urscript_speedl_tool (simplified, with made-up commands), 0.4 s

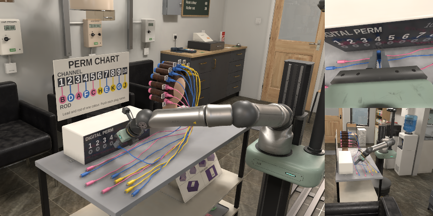R -171 566 1163, -55 71 44, 63 0 77, 12. Base. Camera 1429, 1 32 95, 100 -4 0

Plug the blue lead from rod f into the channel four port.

speedl(in_tool([0.037, 0.005, 0.039, -0.02, 0.01, -0.01]), a=5)
rq_move(255)
set_base([0.000, 0.000, 0.000])
